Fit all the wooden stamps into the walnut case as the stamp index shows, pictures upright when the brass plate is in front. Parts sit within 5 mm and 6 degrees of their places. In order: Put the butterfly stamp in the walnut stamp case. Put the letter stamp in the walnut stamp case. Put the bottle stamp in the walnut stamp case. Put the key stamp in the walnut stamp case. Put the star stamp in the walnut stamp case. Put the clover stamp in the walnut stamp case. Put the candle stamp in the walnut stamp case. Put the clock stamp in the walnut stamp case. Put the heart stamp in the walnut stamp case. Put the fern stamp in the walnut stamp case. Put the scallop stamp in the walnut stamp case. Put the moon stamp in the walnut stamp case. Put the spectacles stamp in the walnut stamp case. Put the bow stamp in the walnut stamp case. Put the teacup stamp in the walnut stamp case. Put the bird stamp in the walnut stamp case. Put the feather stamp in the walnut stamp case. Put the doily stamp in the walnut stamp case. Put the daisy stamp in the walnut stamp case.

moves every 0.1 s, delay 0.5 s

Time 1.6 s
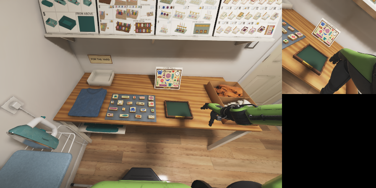C549 R598642331500600500503500600096t515488623i521606624m504606625r487607622e613534268 E501549

hold
Rm500498500
Ri498500500m500481499r500489501
Ri496500500m500456485r500458494
Ri495500500m502444462r502436467
Rm502458456r503449447
Ri498500500m502482468r502477457
Rr501496479
Rm500499494r500499493
Rt500501500i500499500m500500496r500500495
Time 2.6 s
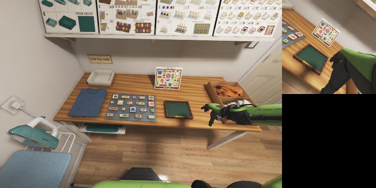C549 R598642331500600500503500600081t515488623i517606624m504562610r488563614e613534268 E501549

R500501496501501499500t500509501i500491501r500501496
R501503489504503499500t500513501i500488501
R500505480506506498500t500515501i500485501
R498507473507508497500t500513500i500486500
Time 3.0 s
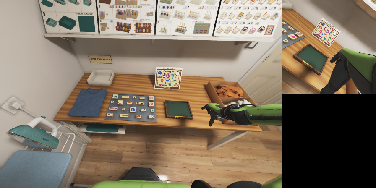C549 R598642331500600500503500600072t515488623i516605624m506543577r490539569e613534268 E501549

R493507470507510497500t500513500i500487500
R487506469506511497500t500508500i500493500
R482506470505511497500t500512500i500490500m500500498r500500499
R478506471503511498500t500504500i500496500m500500499r500500499
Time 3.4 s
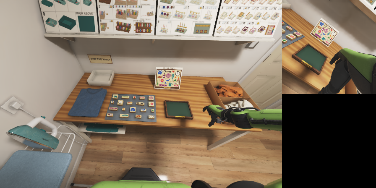C549 R598644325503600506509494599050t515502624i516590625m506544575r490540566e617539259 E501549

R474506472501512499500t500503500r500499500
R469508475499511500500t500505499i500493499r500499500
R464509479497510502500t501516497i501482497m500500498r500500498
R462510483495508504500t500499500i499501500m500500501r500501500
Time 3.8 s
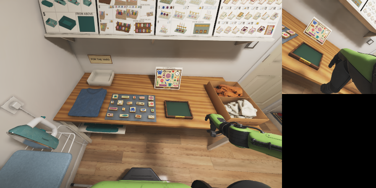C549 R594646314508599513522485596033t515513624i516579625m506544574r490540566e620559235 E501549

R463510488495506506500
R467510492495504506500t499491502
R472509495496502506500r500500501
R480507498497501504500t500499500
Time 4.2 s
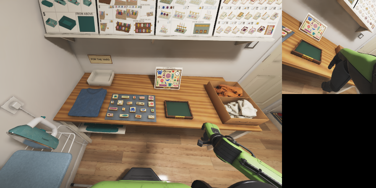C549 R579650303509599510540487591014t516525623i516566624m506544573r490540565e605593213 E501549

R490503499499500502500
hold
hold
hold
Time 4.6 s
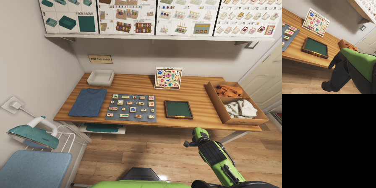C549 R566653299501600503545496589028t515517625i515576625m506544574r490541566e583614207 E501549

R499501500 B507500498
B522500494
B537500489
B547499486
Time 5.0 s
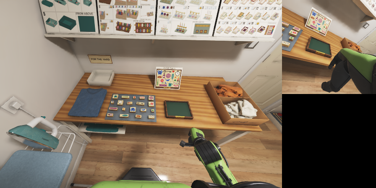C549 R564654299500600503545497589028t515517624i515576625m506544575r490540566e579617207 E501549

B549499485
B542500489
B528500493
hold
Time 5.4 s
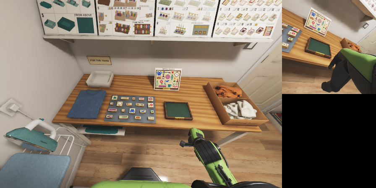C548 R564654300500600503545497589028t515516624i515576625m506544574r490540566e579617209 E501549

B501500504
R500498496 B499500515
B500500526
B500500535
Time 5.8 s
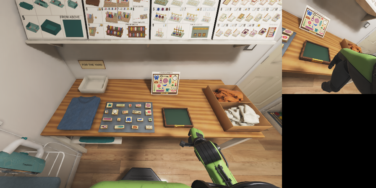C549 R564654299500600502545498589028t515516624i515576625m506544575r490540566e579617205 E501549

R499501503 B500500544
B500500552
R499499499500500500500 B500500559
B500500564
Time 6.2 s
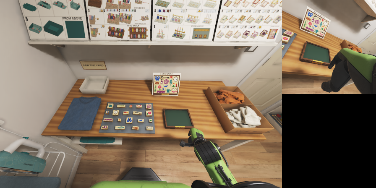C548 R564654299500600503545497589028t515516624i515576625m506544575r490540566e579617206 E501549

R499500501 B500500570
B500500575
B500500578
B500500580
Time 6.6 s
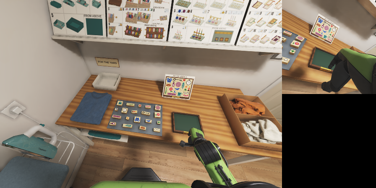C549 R564654300500600503545497589028t515516624i515576625m506544575r490540566e579617207 E501549

B500500581
B500500581
B500500580
B500500577
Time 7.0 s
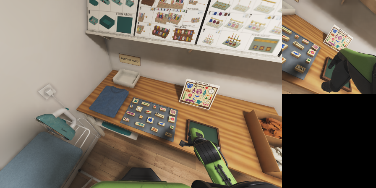C549 R564654299500600503545498589028t515516624i515576625m506544575r490540566e578618207 E501549

B500500573
B500500568
B500500562
B500500555
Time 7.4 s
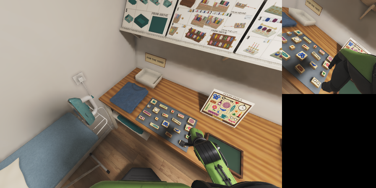C549 R564654299500600503545498589028t515516624i515576625m506544575r490540566e578618204 E501549

B500500547
B500500538
B500500529
R501500499 B500500520
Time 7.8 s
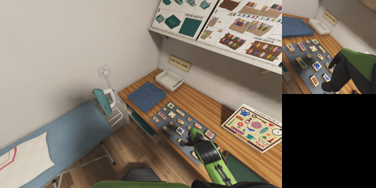C549 R564654299500600503545498589028t515516624i515576625m506544575r490540566e578618205 E501549

B500500510
hold
hold
B500500500
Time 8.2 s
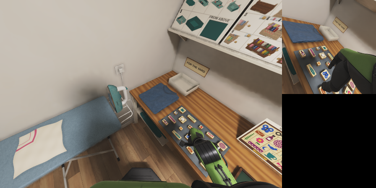C549 R564654299500600503545498589028t515516624i515576625m506544575r490540566e578618207 E501549

E491500
E467500
E435500
E402500
E378500
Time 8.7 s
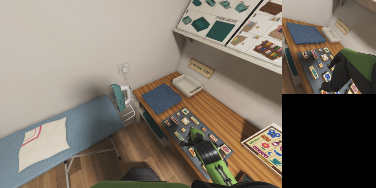C549 R564654299500600503545498589028t515516624i515576625m506544575r490540566e579617207 E501549

E367500
E372500
E391500
E423500
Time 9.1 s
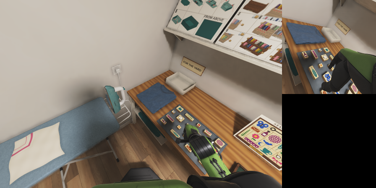C549 R552654310500600503529498596028t515516624i515576625m506544575r490540566e582617221 E492549

hold
hold
hold
hold
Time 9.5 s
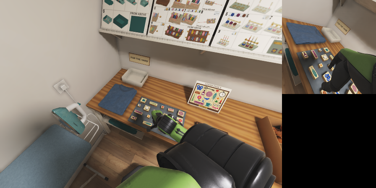C549 R497654330498600502470498595028t515516624i515576625m506544575r490540566e572617274 E457549

hold
hold
hold
R500502502498505499500t500494500i500507500
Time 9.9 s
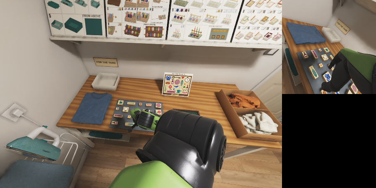C549 R482654329498600502456498590028t515516624i515576625m506544575r490540566e565617285 E448549

R500505506495511498500
R500508509493516497500
R501510511492521497500
R502512513491525497500
R503513514490527496500
R503513514491529496500
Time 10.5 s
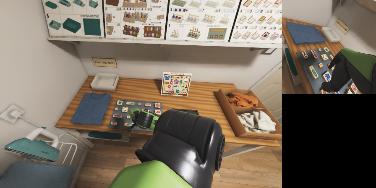C549 R482655330499600500460500592033t515514624i515580625m506544575r490540566e562620285 E448549

R503513515492530496500
R503513515492530495500
R503513514493529494500
R504514515495529495500
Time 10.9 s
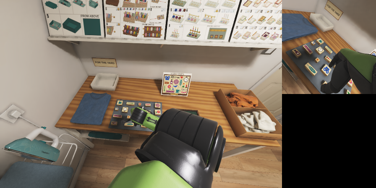C549 R483660335501599485498515599038t515511624i515583625m506544575r490540566e550625288 E448549

R504516516498530496500
R505518517501530497500
R505520518503530497500
R505521519503530496500
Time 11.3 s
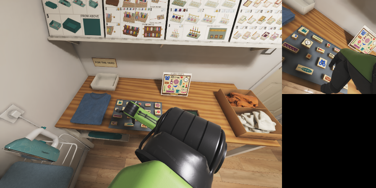C549 R484665340498597474537524590038t515511624i515583625m506544575r490540566e537628294 E448549

R504522520501529494500
R503521521497523492500
R502518521492515491500
R502513517489511491500
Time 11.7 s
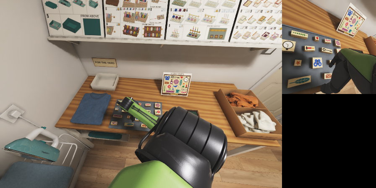C549 R485673346492596474574523563038t515511624i515583625m506544575r490540566e529628299 E448549

R502509512488510492500
R502505507487509492500
R501501502486509493500
R500497497486508493500
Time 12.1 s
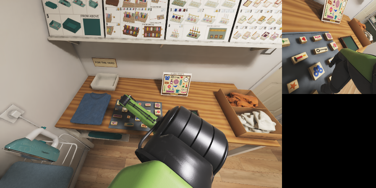C549 R486683355492597476594515530038t515511624i515583625m506544575r490540566e516625308 E448549

R500493493486508494500
R500492491489508494500
R500493492494507495500
R501499497502507495500
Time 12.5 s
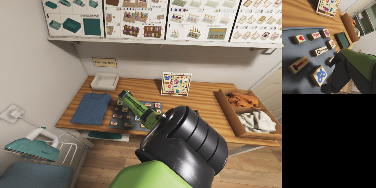C549 R487686359499589455599507511038t515511624i515583625m506544575r490540566e501617319 E448549

R502503502508506496500
R502503503507503497500
R501501501503501499500
hold
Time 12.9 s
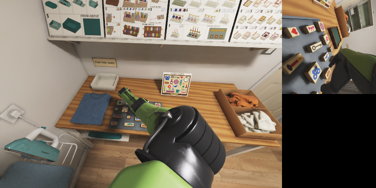C549 R487683356500582442600500500038t515511624i515583625m506544575r490540566e491607326 E448549

R499500500
hold
R500501500501500500500
R501504501504500500500
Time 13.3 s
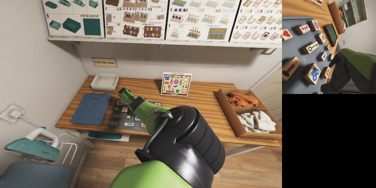C549 R487684357501586449600495493038t515511624i515583625m506544575r490540566e492609325 E448549

R502506501506499500500
R502508501508499501500
R501510500508499501500
R501515500507500502500
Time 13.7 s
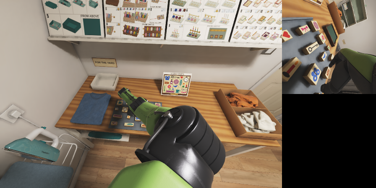C549 R487684357500586449600495493038t515511624i515583625m506544575r490540566e492609325 E448549

R501519501505500502500
R501519500503500502500
R499516500501500503500
R500510500
